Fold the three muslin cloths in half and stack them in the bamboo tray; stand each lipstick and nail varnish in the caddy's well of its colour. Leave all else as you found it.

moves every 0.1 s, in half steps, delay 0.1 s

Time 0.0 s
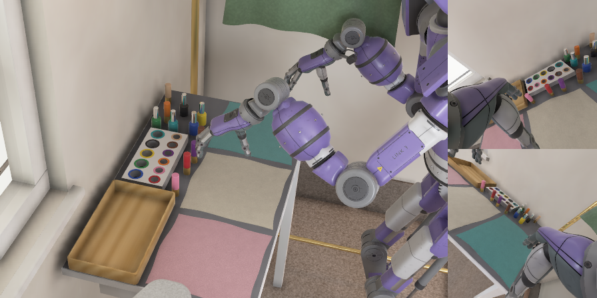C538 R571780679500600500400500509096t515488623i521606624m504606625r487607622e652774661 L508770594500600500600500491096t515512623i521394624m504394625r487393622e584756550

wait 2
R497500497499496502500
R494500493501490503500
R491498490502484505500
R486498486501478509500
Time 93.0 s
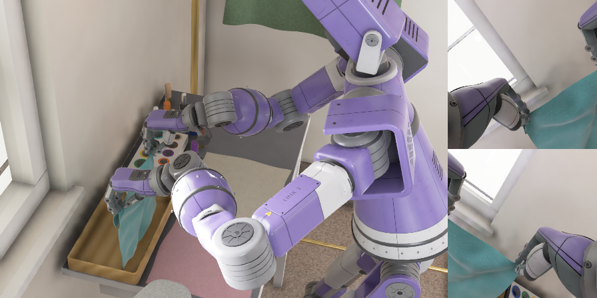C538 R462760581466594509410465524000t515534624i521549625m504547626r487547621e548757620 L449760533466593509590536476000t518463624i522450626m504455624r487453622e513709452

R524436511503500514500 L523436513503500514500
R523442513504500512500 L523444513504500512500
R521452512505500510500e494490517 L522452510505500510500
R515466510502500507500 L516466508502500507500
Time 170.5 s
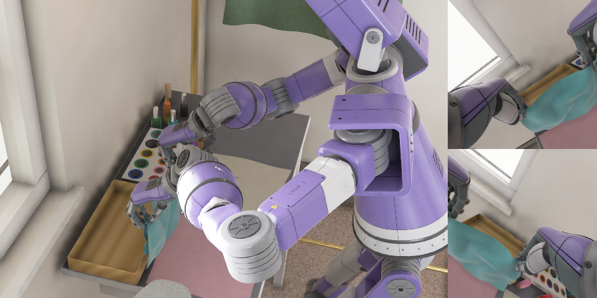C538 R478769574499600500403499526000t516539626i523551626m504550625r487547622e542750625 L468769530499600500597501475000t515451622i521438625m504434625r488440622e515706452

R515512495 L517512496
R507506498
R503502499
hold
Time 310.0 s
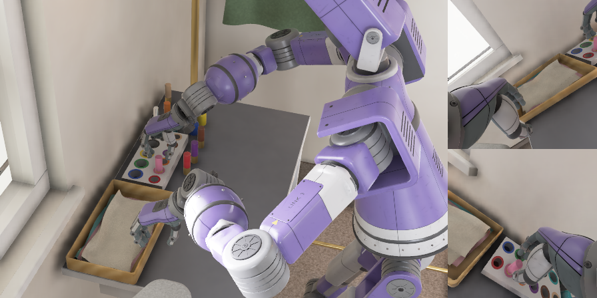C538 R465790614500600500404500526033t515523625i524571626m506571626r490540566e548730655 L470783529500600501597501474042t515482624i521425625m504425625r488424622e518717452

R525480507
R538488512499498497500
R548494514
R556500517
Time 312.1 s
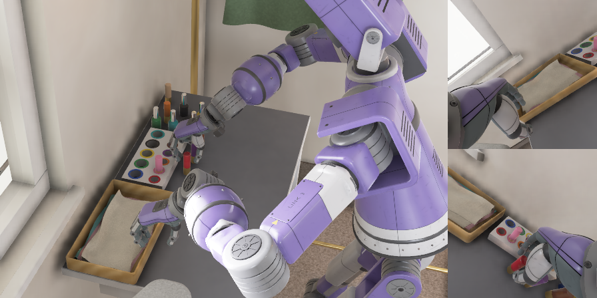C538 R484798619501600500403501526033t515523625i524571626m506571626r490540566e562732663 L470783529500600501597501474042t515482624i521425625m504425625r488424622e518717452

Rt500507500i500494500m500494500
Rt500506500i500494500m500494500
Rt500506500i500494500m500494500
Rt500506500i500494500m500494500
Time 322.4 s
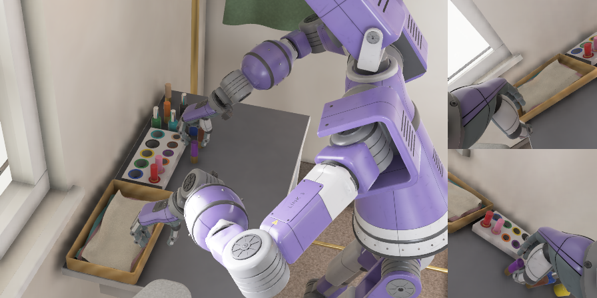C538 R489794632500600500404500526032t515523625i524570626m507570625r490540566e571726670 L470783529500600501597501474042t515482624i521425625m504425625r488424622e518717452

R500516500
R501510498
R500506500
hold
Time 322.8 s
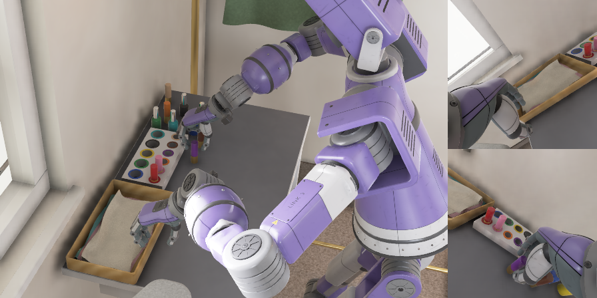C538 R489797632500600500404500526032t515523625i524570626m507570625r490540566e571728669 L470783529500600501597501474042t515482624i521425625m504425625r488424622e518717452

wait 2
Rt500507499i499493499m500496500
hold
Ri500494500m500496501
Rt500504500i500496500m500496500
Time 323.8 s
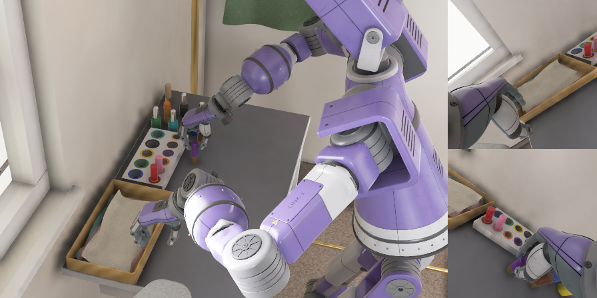C538 R489798632500600500404500526016t515531624i524562625m507563625r490540566e571728669 L470783529500600501597501474042t515482624i521425625m504425625r488424622e518717452

Rt500503499i500498499m500499499
Rt501509498i499495499m500498499r500500498
Rt501508498m500499499r500500497
Rt500506499i499497499
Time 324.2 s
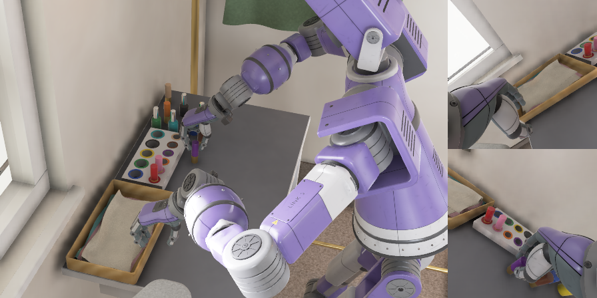C538 R489798632500600500404500526014t515531624i524560625m507560625r490540566e571728669 L470783529500600501597501474042t515482624i521425625m504425625r488424622e518717452

Rt500506499i500496499r500500497
Rt500507499m499497499r500500497
Rt501507498
Rt501507498i499496499r500500497
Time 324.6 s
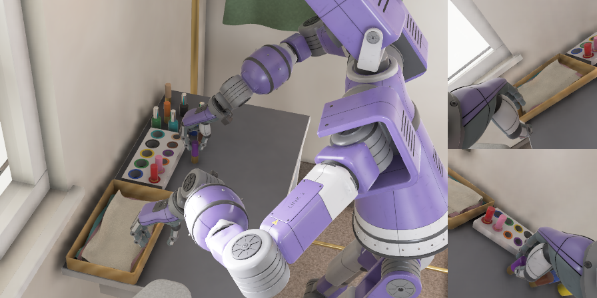C538 R489798632500600500404500526013t515532624i524560626m506560625r490541562e571728669 L470783529500600501597501474042t515482624i521425625m504425625r488424622e518717452

Rt501507498
R500498500i499495498m500497498r500501498
R500494500t501507498r500501498
R500486500t501508498
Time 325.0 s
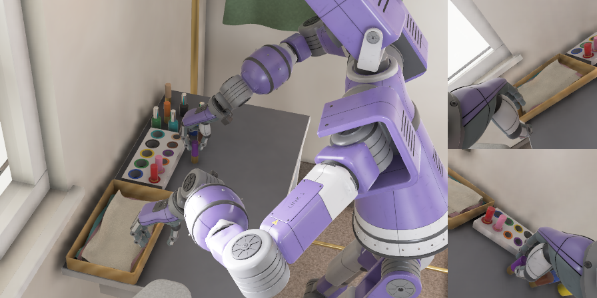C538 R489798632500600500404500526013t515532624i524560626m506560625r490541559e571728669 L470783529500600501597501474042t515482624i521425625m504425625r488424622e518717452

R500478500r500501498
R498470499
R496464499r500501499
R485464501
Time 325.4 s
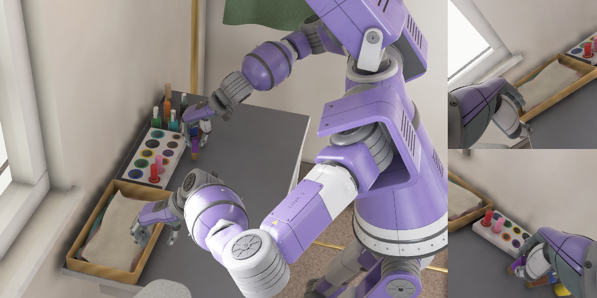C538 R489794632500600500404500526013t515532624i524560625m506560625r490542556e572726670 L470783529500600501597501474042t515482624i521425625m504425625r488424622e518717452

R472468500t501509497
R455474500i498495498e466490494
R447484499
R442490501500498500500i499494498m500496499
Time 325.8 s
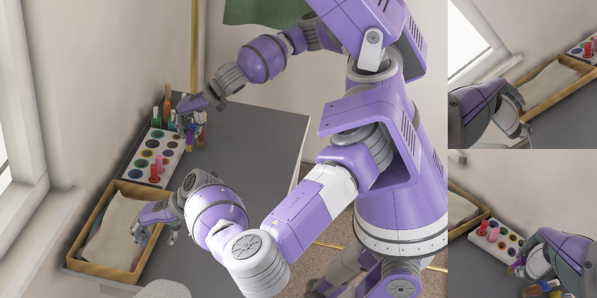C538 R484787632500600500404500526012t515533624i524560625m506560625r490543556e568724670 L471783529500600501597501474042t515482624i521425625m504425625r488424622e518717452

R444494500
R455500500
R468506499
R483512500
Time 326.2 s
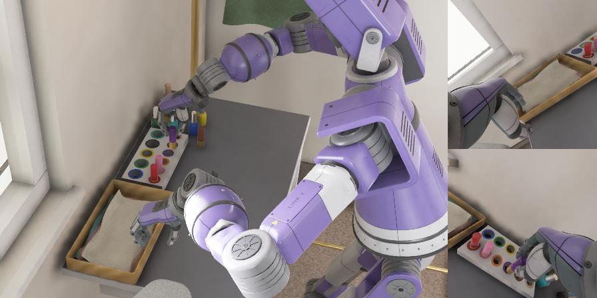C538 R473786632500600500403501526012t515532624i524560625m506560625r490543556e560724666 L470783529500600501597501474042t515482624i521425625m504425625r488424622e518717452

R493516502
R500516500
R501512498
R500508500
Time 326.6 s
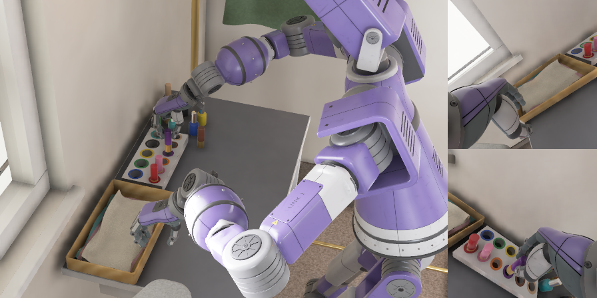C538 R470789632500600500403500526012t515532624i524560625m506560625r490543556e558726664 L470783529500600501597501474042t515482624i521425625m504425625r488424622e518717452

hold
hold
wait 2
R499502502
hold
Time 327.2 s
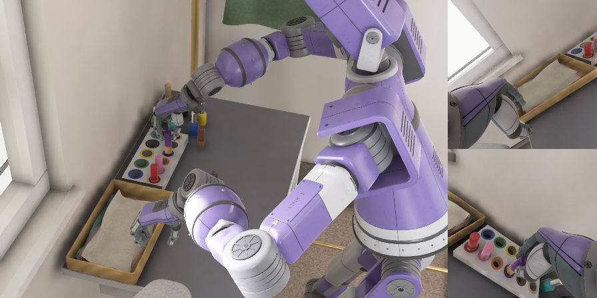C538 R470790632500600500403500526012t515532624i524560625m506560625r490543556e558727664 L470783529500600501597501474042t515482624i521425625m504425625r488424622e518717452

R500504500
R500504500
R500504500
R500504500
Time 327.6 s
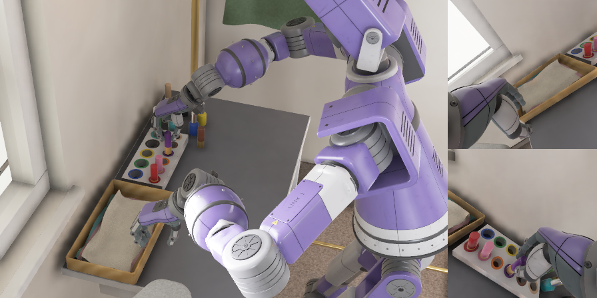C538 R470790633500600500403500526012t515532624i524560625m506560625r490543556e558727664 L470783529500600501597501474042t515482624i521425625m504425625r488424622e518717452

R500506500
R500508500
R500508500
R501510498501500503500
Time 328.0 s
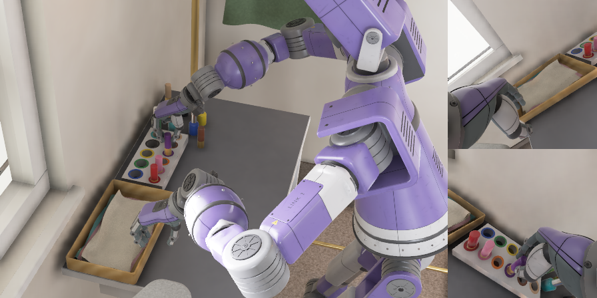C538 R470792633500600500403500526012t515532624i524560625m506560625r490543556e558727664 L470783529500600501597501474042t515482624i521425625m504425625r488424622e518717452

R503510499
R503512499501500503500
R500510500
R500510500
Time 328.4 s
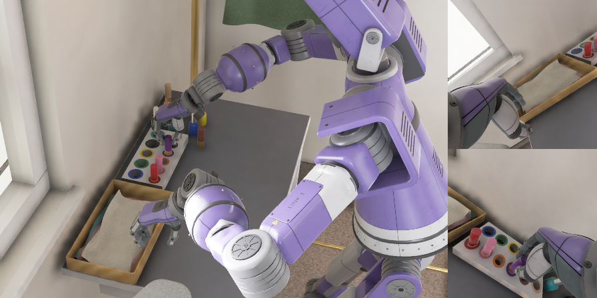C538 R470794632499600501403498526012t515532624i524560625m506560625r490543556e559729663 L470783529500600501597501474042t515482624i521425625m504425625r488424622e518717452

R500508500
R500508500t500509498i498493498
R500506500
R500504500
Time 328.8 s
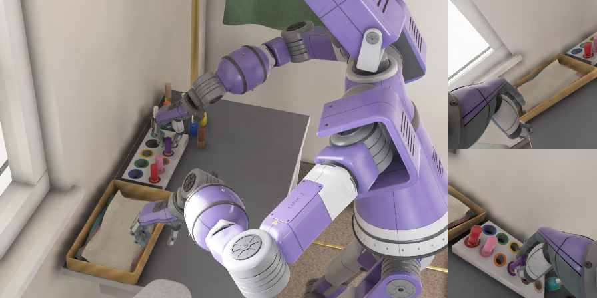C538 R470796632499600501403498526012t515532624i524559625m506560625r490543556e559730663 L470783529500600501597501474042t515482624i521425625m504425625r488424622e518717452

R500502500
R500502500
R500502500
hold
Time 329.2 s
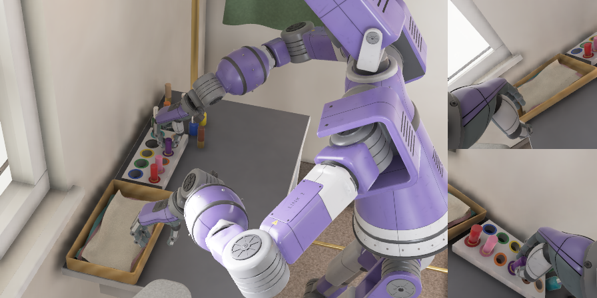C538 R470796633499600501403498526012t514532624i524559625m506560625r490543556e559730663 L470783529500600501597501474042t515482624i521425625m504425625r488424622e518717452

hold
Rt501507498i499495499m500498499
Rt500502500i500498500m500499500
Rt500499500i500501500m500501500
Rt500499500m500501500
Rt500498500i500502500m500502500
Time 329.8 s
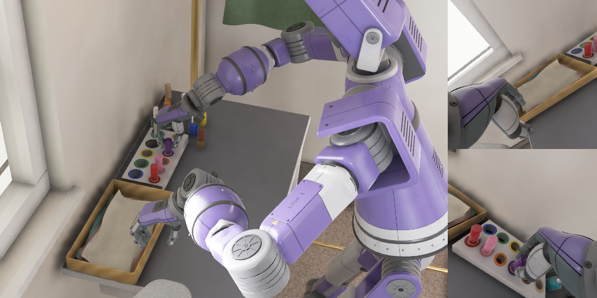C538 R470796632498600501403498526015t514531625i524560626m506561625r490543556e559730663 L470783529500600501597501474042t515482624i521425625m504425625r488424622e518717452

Rt500498500i500503500m500503500
Rt500495500i500507500m500506500r500499502
Rt501494500i500508500m500508500r500499505
Rr500498506
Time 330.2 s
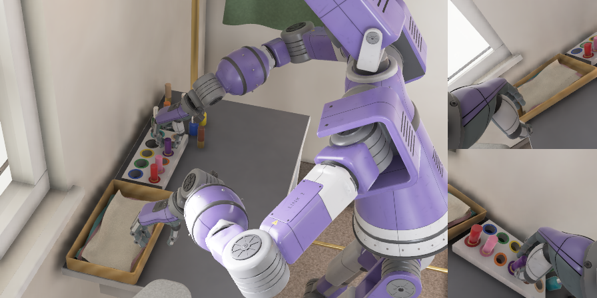C538 R470796632498600501403498526023t514527624i524565625m506565625r490542557e559730663 L470783529500600501597501474042t515482624i521425625m504425625r488424622e518717452

Rr500498506
Rr500499505
Ri500501500
hold
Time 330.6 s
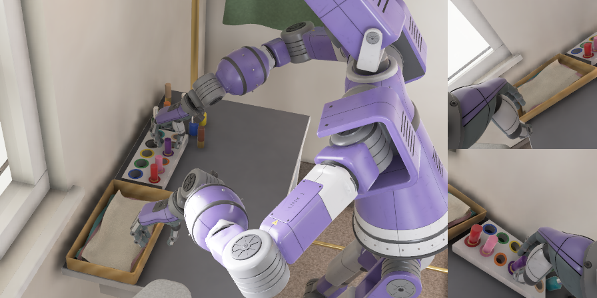C538 R470796633498600501403498526031t515524624i524570626m506570625r490540565e559730663 L470783529500600501597501474042t515482624i521425625m504425625r488424622e518717452

Rr500500501
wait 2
R500496500
R500492500
R500484500e498486506
R500478500
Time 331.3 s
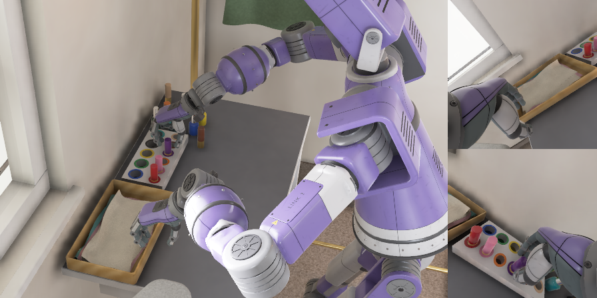C538 R470796632498600501403498526032t515523624i524570626m506570625r490540566e559730663 L470783529500600501597501474042t515482624i521425625m504425625r488424622e518717452

R500470500
R502470501
R505470504
R512474509
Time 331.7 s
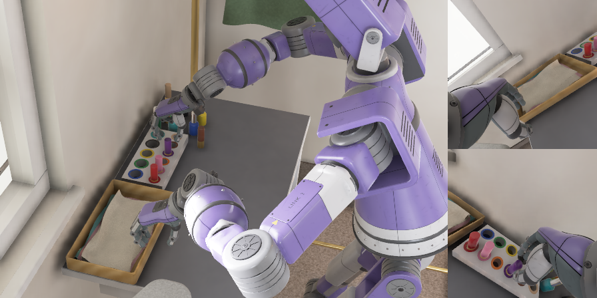C538 R470790632498600501403498526032t515523624i524570626m506570625r490540566e559727664 L470783529500600501597501474042t515482624i521425625m504425625r488424622e518717452

R523478517
R535486526
R545494534
R552500537
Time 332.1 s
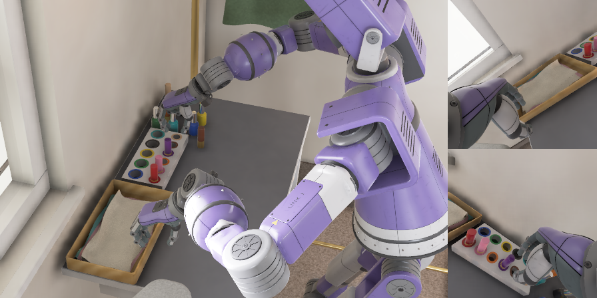C538 R475786636498600501403498526032t515523624i524570626m506570625r490540566e563724668 L470783529500600501597501474042t515482624i521425625m504425625r488424622e518717452

R555502540499500497500
R555502540
R550502538
R544506532
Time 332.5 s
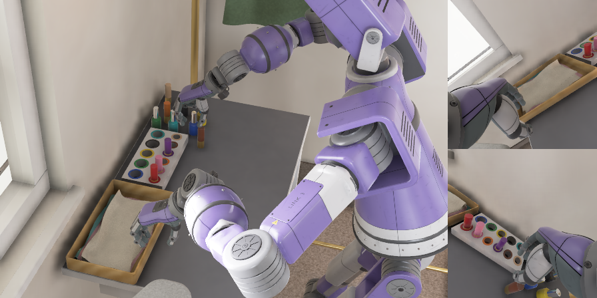C538 R486786644499600500403499526032t515523624i524570626m506570625r490540566e575720673 L470783529500600501597501474042t515482624i521425625m504425625r488424622e519717452

R531512525
R520518514
R510524508
R503528503
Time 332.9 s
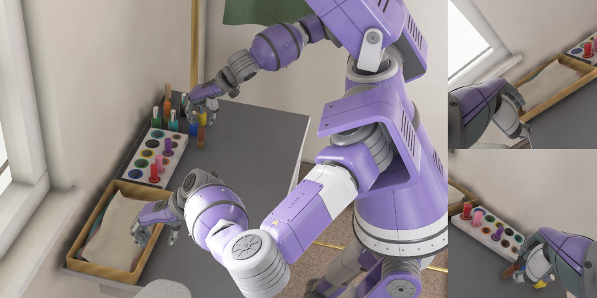C538 R493788649499600500403499526032t515523624i524570626m506570625r490540566e582718676 L470783529500600501597501474042t515482624i521425625m504425625r488424622e519717452

R500532500e491506496
R501530498
R500524500
R500524500
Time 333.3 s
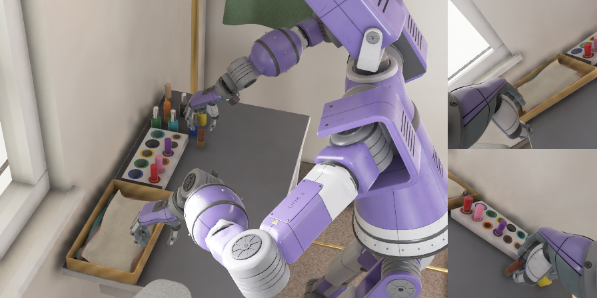C538 R493795649499600500403499526032t515523624i524570626m506570625r490540566e581719675 L470783529500600501597501474042t515482624i521425625m504425625r488424622e518717452

R498516499
R500510500
R500504500
hold
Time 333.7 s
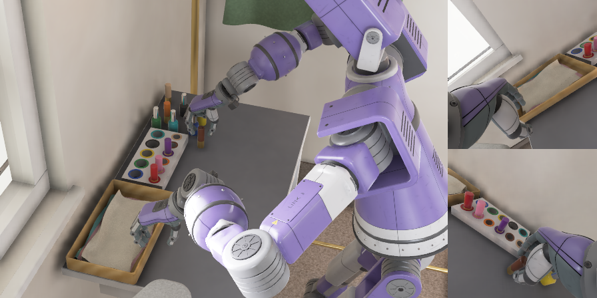C538 R493798649499600500403499526032t515523624i524570626m506570625r490540566e580721674 L470783529500600501597501474042t515482624i521425625m504425625r488424622e518717452

hold
Rt500503500i500496500m500497500
Rt500506500i500494500m500495500
Ri500494500m500495500
Rt500505500i500494500m500495500
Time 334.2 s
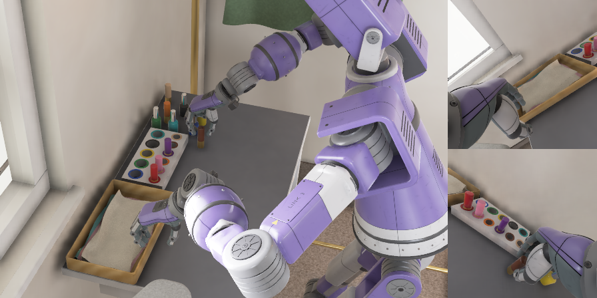C538 R493798649499600500403499526026t515526624i524567626m506568625r490540566e580721674 L470783529500600501597501474042t515482624i521425625m504425625r488424622e518717452

Rt500504500i500494500m500495500
Rt500504500i500494500m500495500
Rt500505500i500494500m500495500
Rt500500499i499499500m500495500
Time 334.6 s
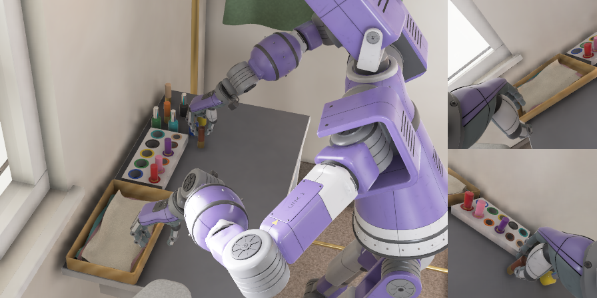C538 R493798649499600500403499526014t515531625i524560626m506561626r490540566e580721674 L470783529500600501597501474042t515482624i521425625m504425625r488424622e518717452

Rt500503499i499497499m500499499
Rt501508498i499495498m500498498r500500499
Rt501512497i499494498m500497498r500500497
Rt501510498m500497499
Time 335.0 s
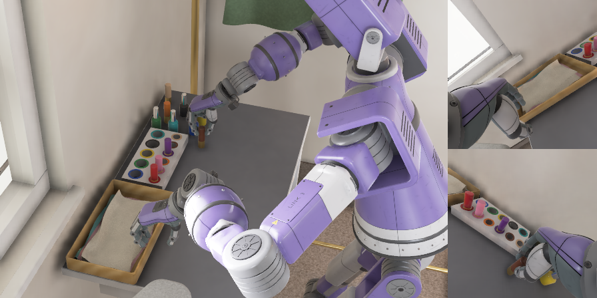C538 R493798649499600500403499526013t514531625i524559626m506560625r490540565e580721674 L470783529500600501597501474042t515482624i521425625m504425625r488424622e518717452

Rr500500497
Rr500500497
hold
Rr500500497
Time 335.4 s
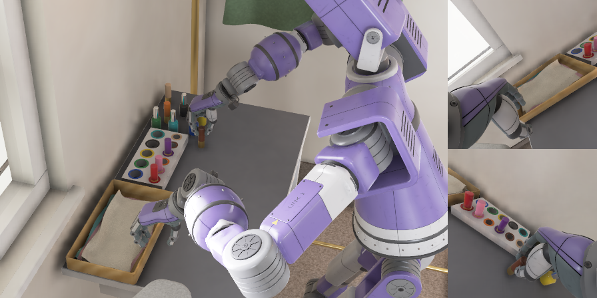C538 R493798649499600500403499526012t514532625i524559626m506560625r490540561e580721674 L470783529500600501597501474042t515482624i521425625m504425625r488424622e518717452

Rm500496498
Rt502510497r500501497
R500496500
R500492500
R500484500i499494498r500501499
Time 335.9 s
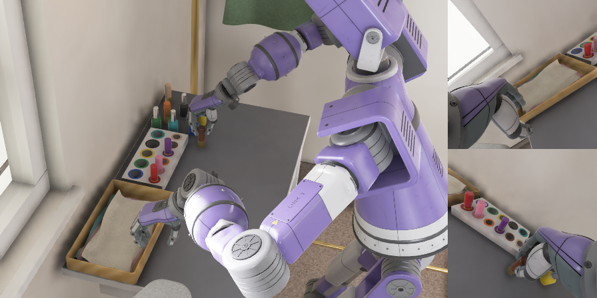C538 R493797649499600500403499526012t515532624i524559626m506559625r490541557e580721674 L470783529500600501597501474042t515482624i521425625m504425625r488424622e518717452

R500476500
R498470499
R494468498t502511497r500501499
R485470494
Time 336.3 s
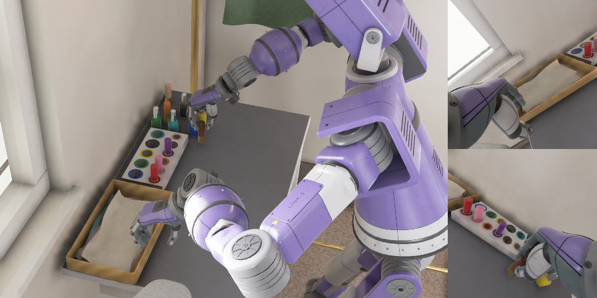C538 R493792649499600500403499526012t515532624i524559626m506559625r490542557e581719675 L470783529500600501597501474042t515482624i521425625m504425625r488424622e518717452

R473470492i499493498
R458474486m500496498
R450482481499500497500
R444490479
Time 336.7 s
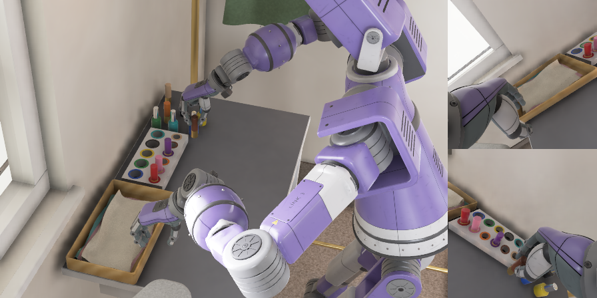C538 R487787647499600500403499526012t515532624i525559626m506559625r490543556e577719674 L471783529500600501597501474042t515482624i521425625m504425625r488424622e518717452

R444496479
R447500482
R456500486
R470504489
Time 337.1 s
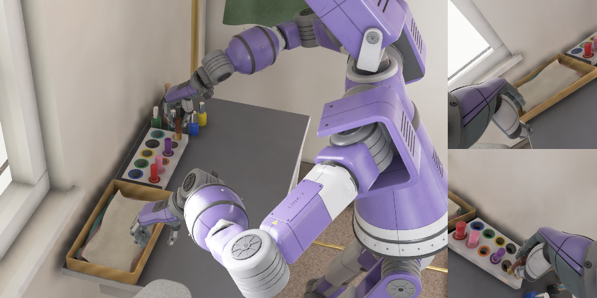C538 R475786643501600500403501526012t515532624i525559626m506559625r490543556e567722670 L470783529500600501597501474042t515482624i521425625m504425625r488424622e518717452

R483508494
R494514498
R498516499
R500514500e496500499
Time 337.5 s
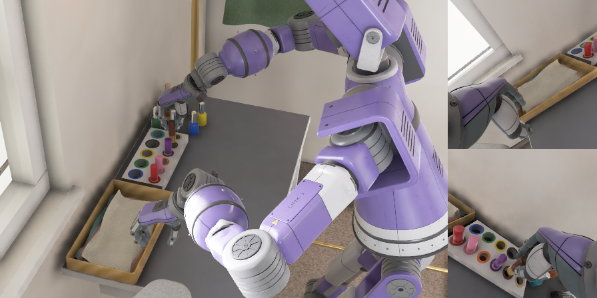C538 R472788642501600500403501526012t515532624i525559626m506559625r490543556e563724668 L470783529500600501597501474042t515482624i521425625m504425625r488424622e518717452

R500508500
hold
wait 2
R500502500
hold
